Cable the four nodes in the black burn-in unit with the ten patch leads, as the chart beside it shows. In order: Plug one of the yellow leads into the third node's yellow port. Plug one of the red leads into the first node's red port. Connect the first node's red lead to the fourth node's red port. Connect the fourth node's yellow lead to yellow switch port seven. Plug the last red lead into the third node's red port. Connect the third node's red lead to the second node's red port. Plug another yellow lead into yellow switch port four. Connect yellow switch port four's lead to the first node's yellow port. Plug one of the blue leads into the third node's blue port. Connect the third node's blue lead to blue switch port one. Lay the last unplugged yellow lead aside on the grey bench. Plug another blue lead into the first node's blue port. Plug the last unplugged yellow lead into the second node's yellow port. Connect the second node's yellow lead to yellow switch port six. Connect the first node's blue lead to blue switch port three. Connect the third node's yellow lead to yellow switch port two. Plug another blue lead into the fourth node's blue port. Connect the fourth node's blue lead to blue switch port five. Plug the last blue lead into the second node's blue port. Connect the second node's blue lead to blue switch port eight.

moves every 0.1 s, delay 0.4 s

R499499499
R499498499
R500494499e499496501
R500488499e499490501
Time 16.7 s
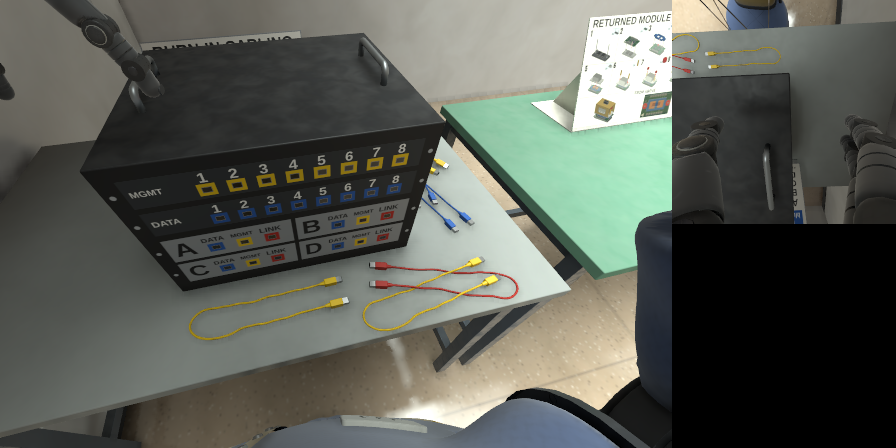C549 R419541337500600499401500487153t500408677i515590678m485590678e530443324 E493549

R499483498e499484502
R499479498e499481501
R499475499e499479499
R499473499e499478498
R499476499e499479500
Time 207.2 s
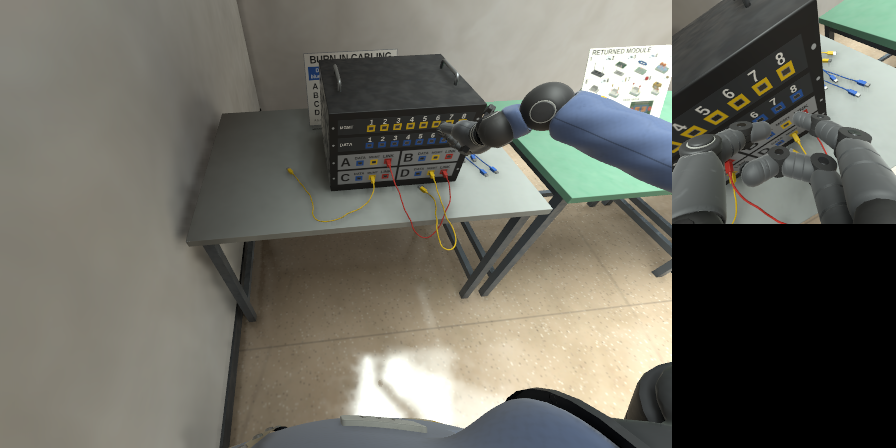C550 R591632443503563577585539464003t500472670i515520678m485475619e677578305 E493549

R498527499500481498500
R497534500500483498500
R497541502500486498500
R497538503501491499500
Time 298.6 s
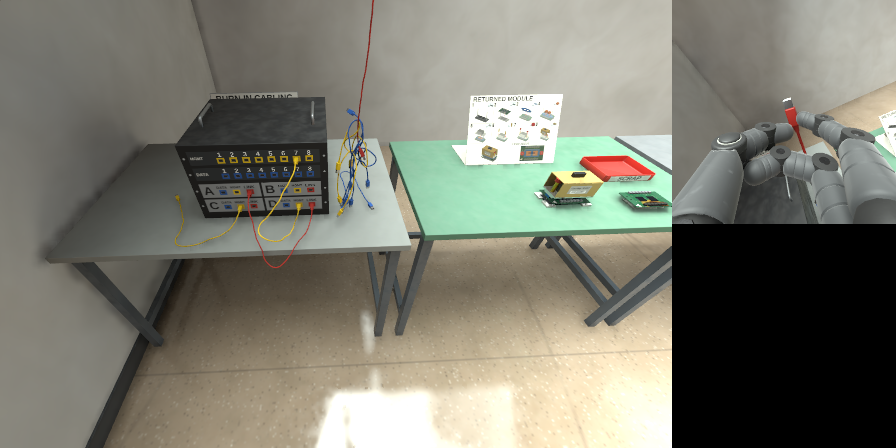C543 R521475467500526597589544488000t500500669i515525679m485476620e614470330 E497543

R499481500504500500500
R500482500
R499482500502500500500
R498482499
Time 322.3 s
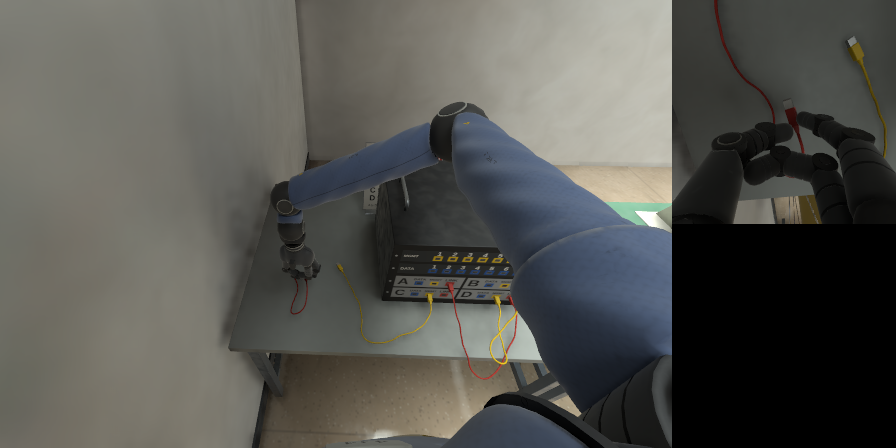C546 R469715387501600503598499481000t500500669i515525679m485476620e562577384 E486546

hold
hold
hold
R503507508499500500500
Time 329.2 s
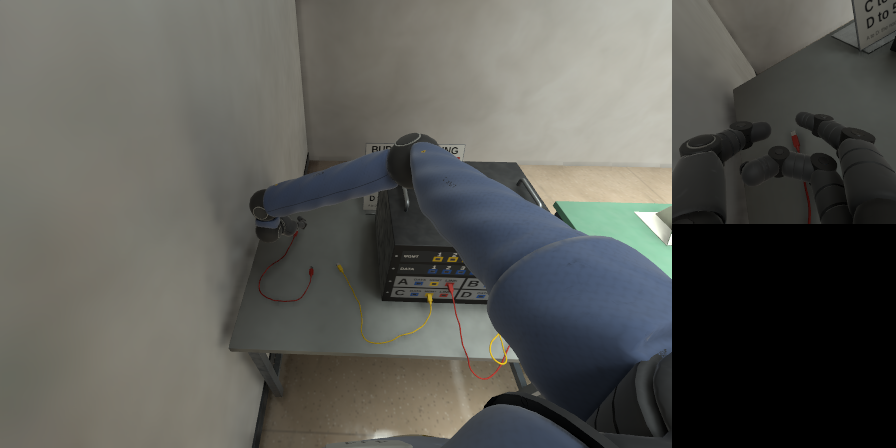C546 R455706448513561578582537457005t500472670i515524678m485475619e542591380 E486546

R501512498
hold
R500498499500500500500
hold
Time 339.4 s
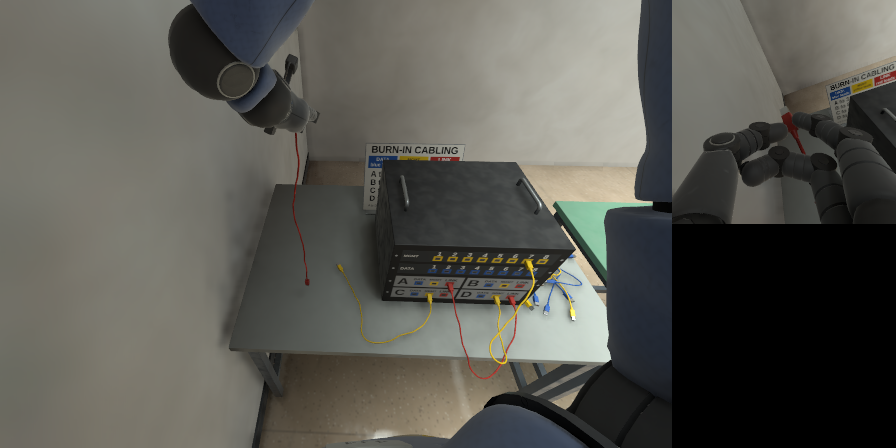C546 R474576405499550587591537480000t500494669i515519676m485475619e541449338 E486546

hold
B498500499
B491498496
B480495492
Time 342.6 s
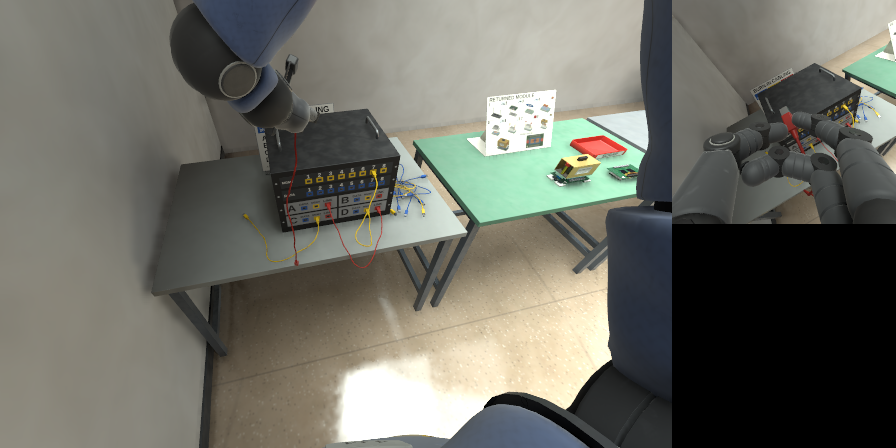C546 R474576405498550587591537481000t500494669i515519676m485475619e542449338 E486546

R500506497e503510503
R499512497e503517502
R499518498e503523502
R499522499e501525504
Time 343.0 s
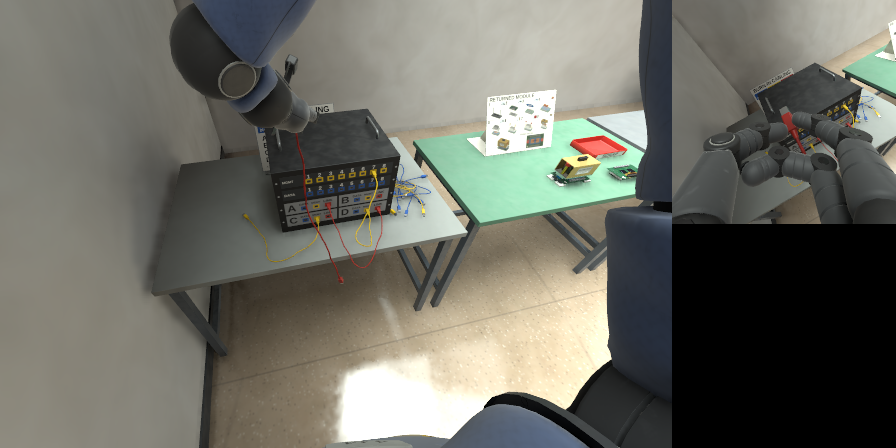C546 R473577405498550587591537481000t500494669i515519676m485475619e542449338 E486546

R499526499e499527506
R499524498e500526505
R498520498e502524503
R499519497e503523502
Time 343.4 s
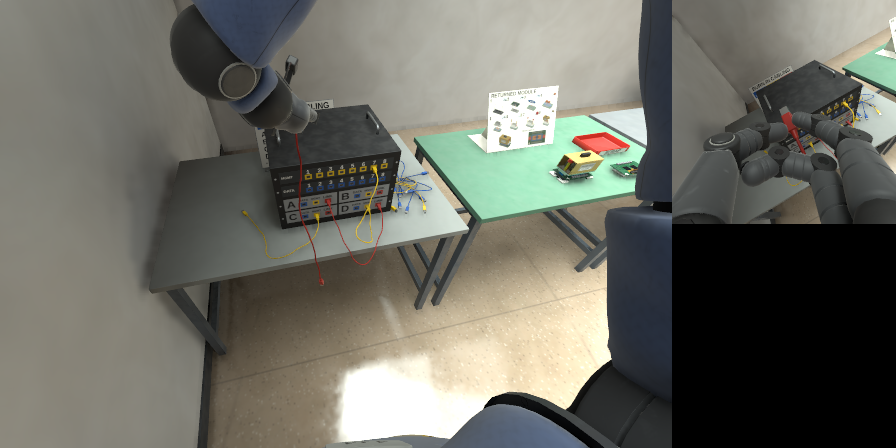C546 R474577405498550587591537481000t500494669i515519676m485475619e542449338 E486546

R499519497e503524503
R499520498e503524504
R499520499e502524504
R499520499e502523503
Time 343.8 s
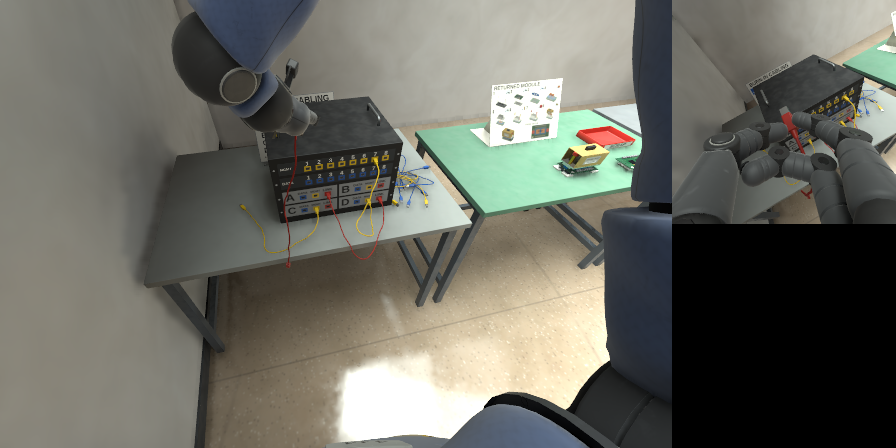C546 R473578405498550587591537481000t500494669i515519676m485475619e541449339 E486546

R499519498e502523503
R499519498e503523503
R499519498e503523502
R499519498e503523502
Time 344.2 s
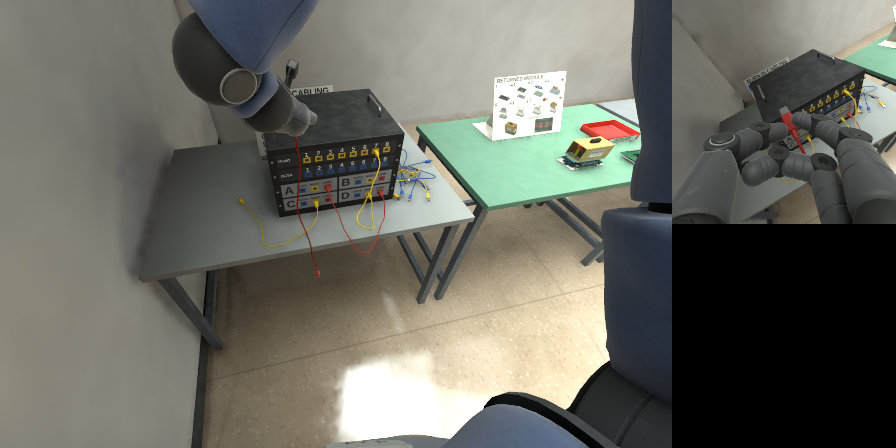C546 R474578405498550587591537481000t500494669i515519676m485475619e541449339 E486546

R499520498e502524503
R499518499e503523502
R499514499e506521500
R499509498e506515500
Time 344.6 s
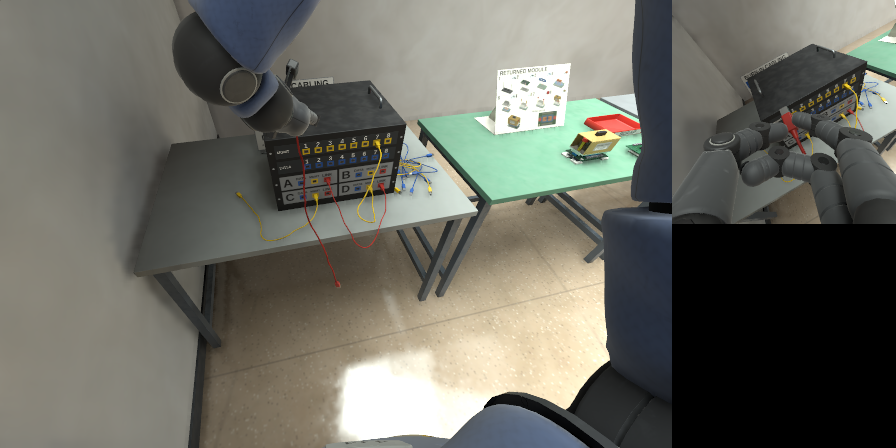C546 R474578405498550587591537481000t500494669i515519676m485475619e541449339 E486546

hold
hold
hold
hold
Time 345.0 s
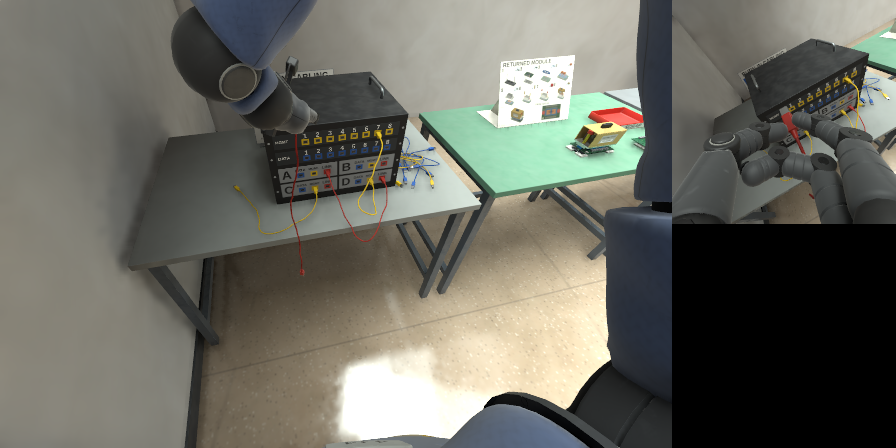C546 R474577405498550587591537481000t500494669i515519676m485475619e542448338 E486546

hold
hold
hold
hold
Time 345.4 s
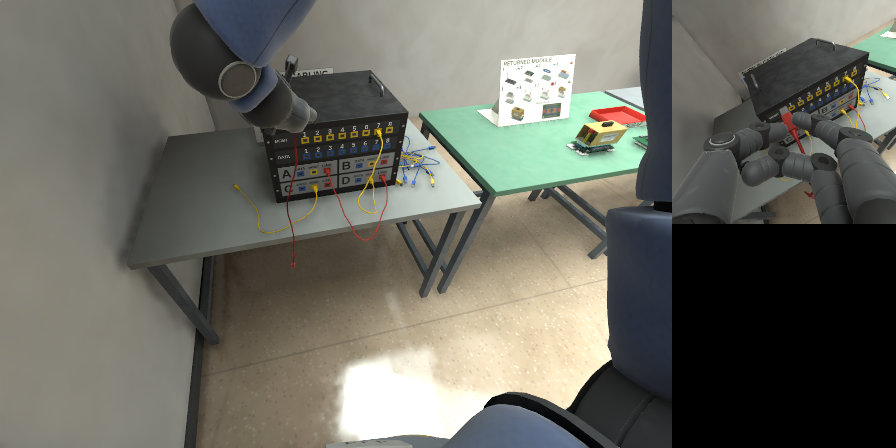C546 R473576405498550587591537481000t500494669i515519676m485475619e542449338 E486546

hold
R504507499499500500500
R510517499498499500500
R518529500497499500500
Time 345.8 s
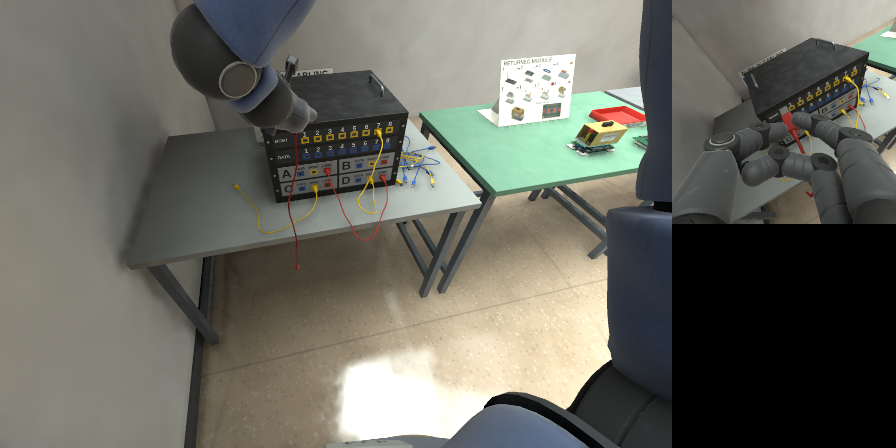C546 R474577405498550587591537481000t500494669i515519676m485475619e542449338 E486546

R523537501496499500500e516523524
R525542502496499500500e519526526
R525545501495498500500e523530528
R524546501495498500500
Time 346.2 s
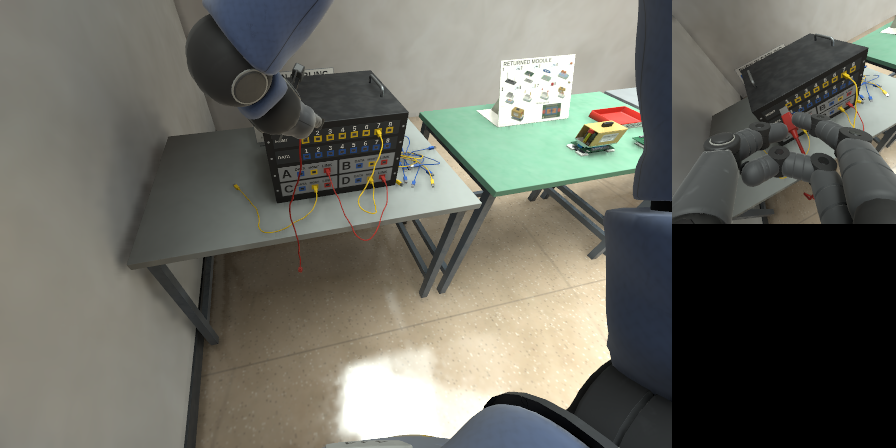C546 R477582405497552586591537481000t500494669i515519676m485475619e544451341 E486546

R522545501496498500500
R520547501496498501500e525539528
R517548502496498501500e527540527
R514549502497498501500e528544528
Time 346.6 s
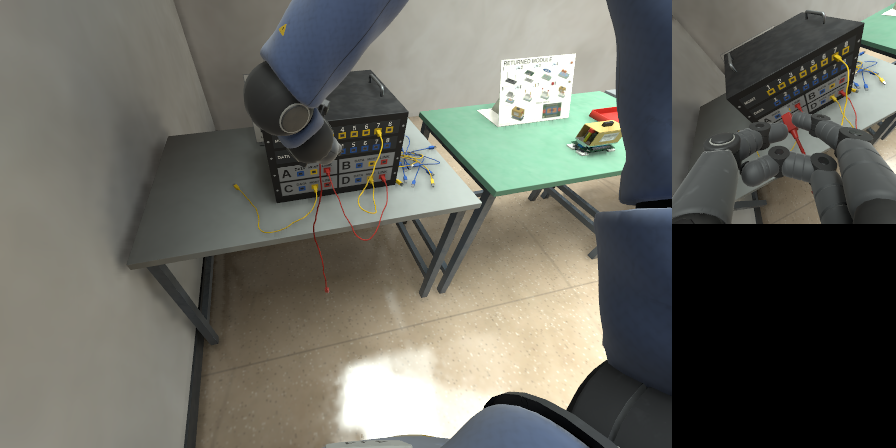C546 R487601406496557582591535480000t500494669i515519676m485475619e551461351 E486546

R512550503497498502500e531547526
R510550503497497503500e533548523
R508551503497497503500
R507551503498497503500
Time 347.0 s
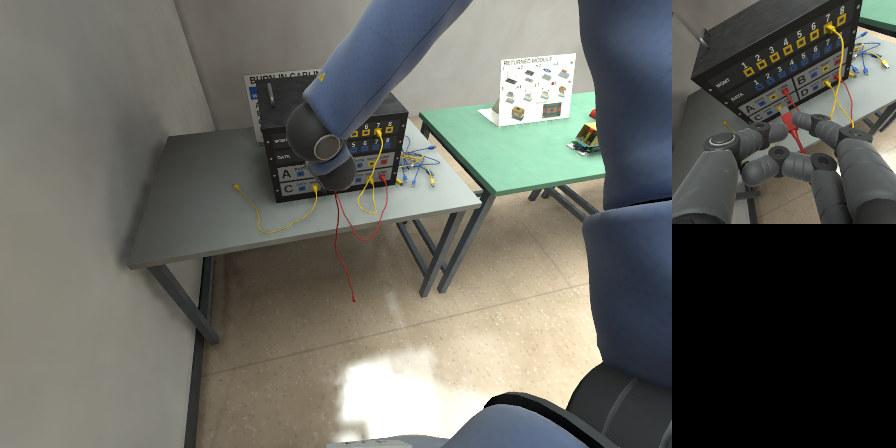C546 R496622407493562578592535481000t500494669i515519676m485475619e559476362 E486546

R505551504498497503500e536551515
R503548509498497503500e536548511
R500546516498497503500e552559508
R496536528e562566503
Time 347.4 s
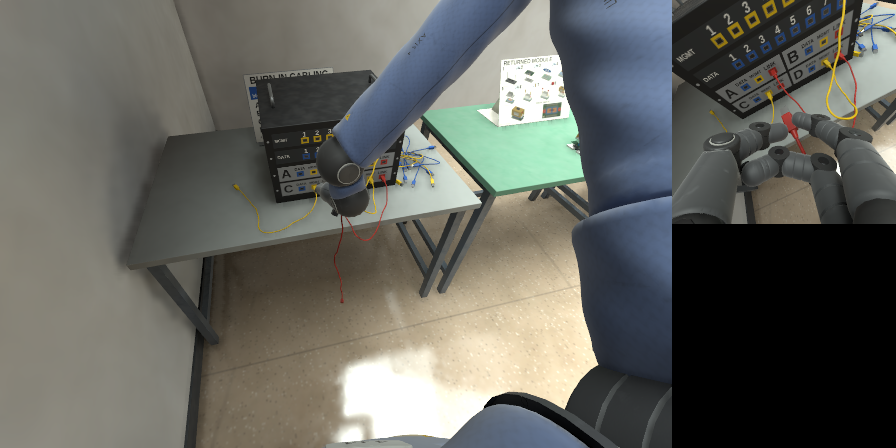C546 R500644409488564576591538482000t500494669i515519676m485475619e569495372 E486546

R493526540499499502500e559566498
R490515544e547557495
R489509542e536552495
R489505535e525542496
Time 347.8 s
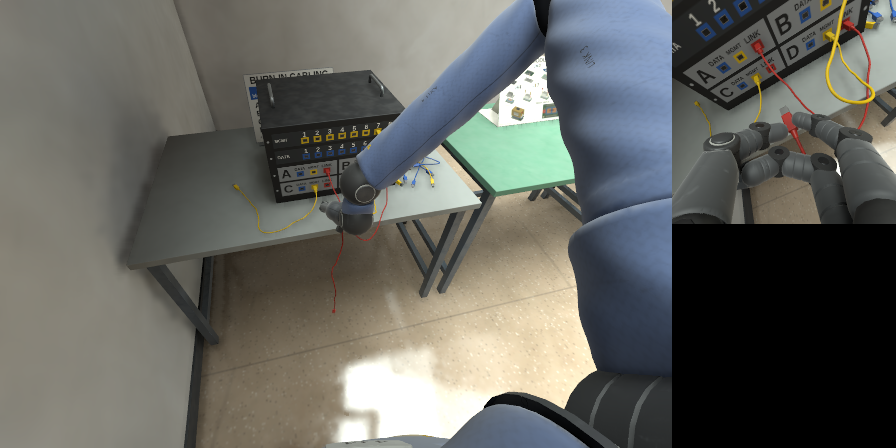C546 R501666415484566573590540484000t500494669i515519676m485475619e583517378 E486546

R491504529e517533497
R492503526e511526496
R492503525e509526498
R492502526e502518500
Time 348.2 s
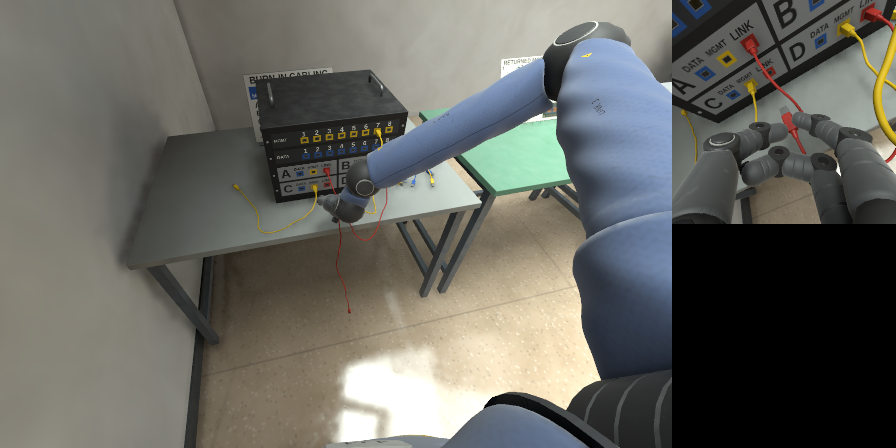C546 R496673432483567573590540484000t500494669i515519676m485475619e600542377 E486546

R493503524
R492503522
R493502518
R496500510
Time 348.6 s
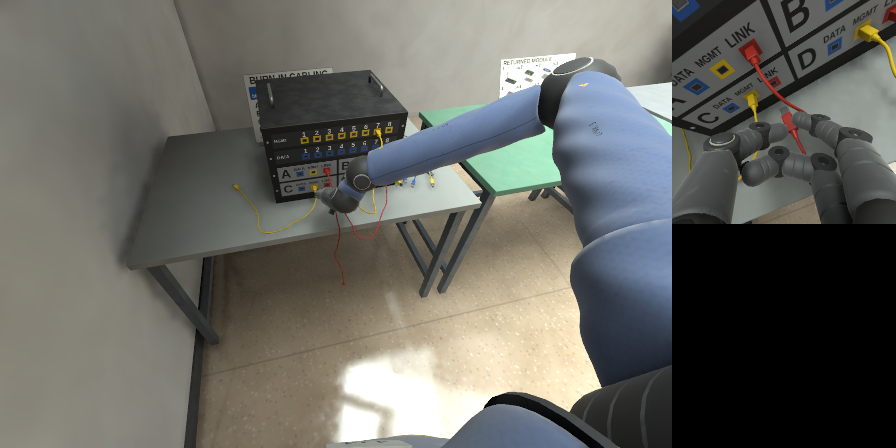C546 R494676444483566573590541484000t500494669i515519676m485475619e605554376 E486546

R499498503
hold
R499498499
hold
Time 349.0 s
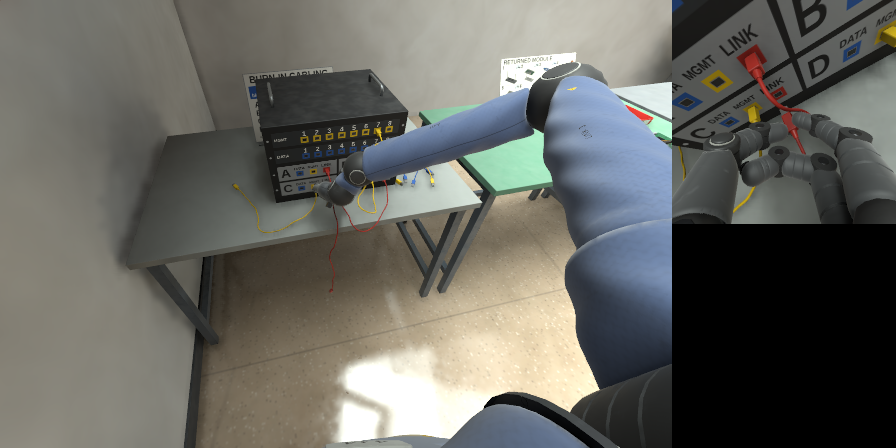C546 R491678453482566573590541485000t500494669i515519676m485475619e602557377 E486546

hold
R500499500
R500499501
hold
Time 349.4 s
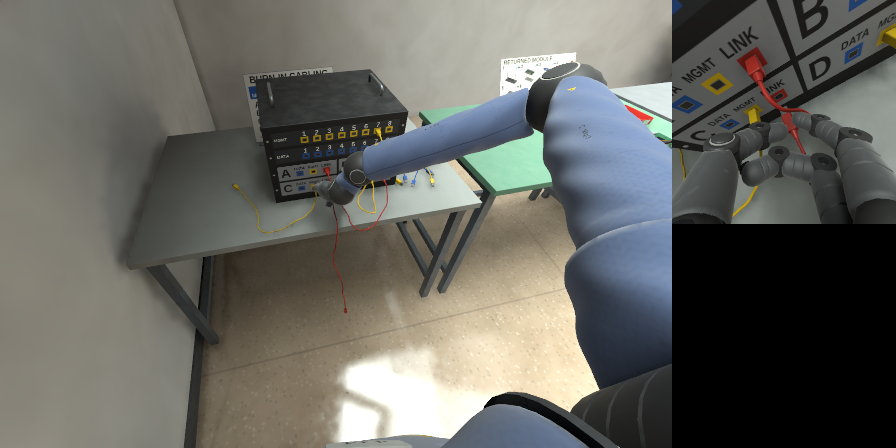C546 R491678453482566573590542485000t500494669i515519676m485475619e601557378 E486546

hold
hold
hold
hold
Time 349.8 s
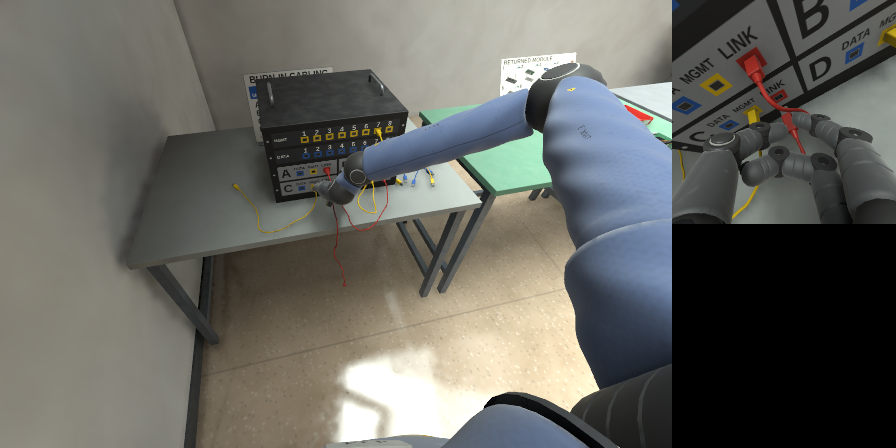C546 R491678454482566573590542485000t500494669i515519676m485475619e601557378 E486546

hold
hold
hold
hold
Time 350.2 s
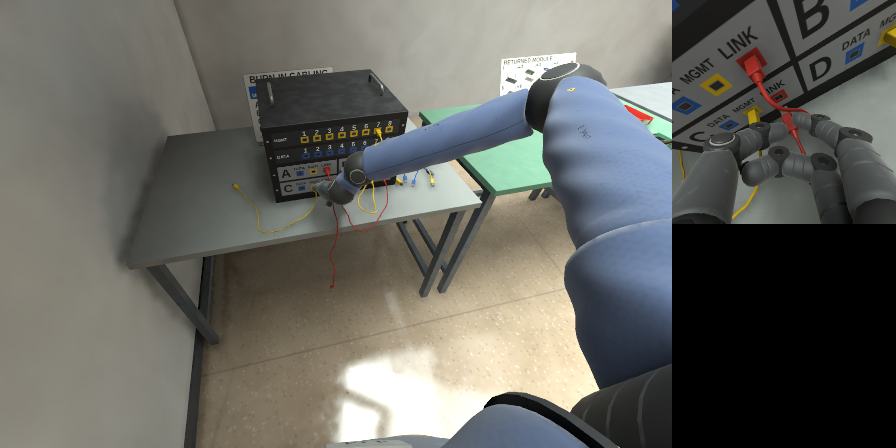C546 R491678454482566573590542485000t500494669i515519676m485475619e601557378 E486546

hold
hold
hold
hold
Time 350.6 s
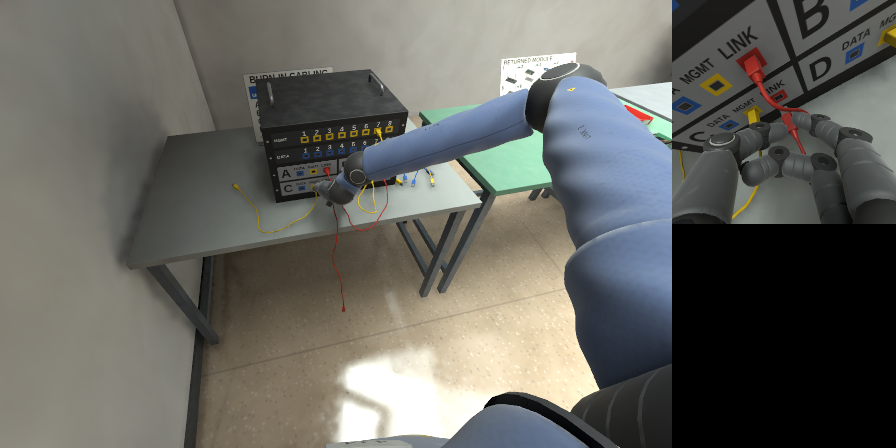C546 R491678454482566573590542485000t500494669i515519676m485475619e601557378 E486546

hold
hold
hold
hold
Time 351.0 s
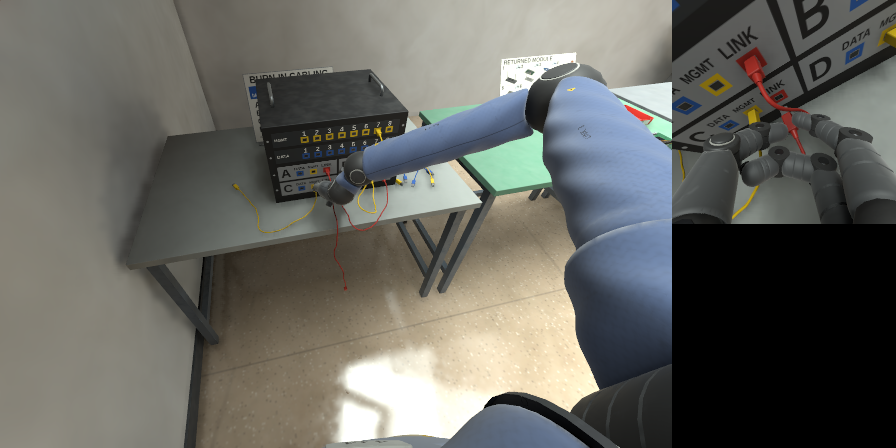C546 R491678454482566573590542485000t500494669i515519676m485475619e601557378 E486546

hold
hold
hold
hold
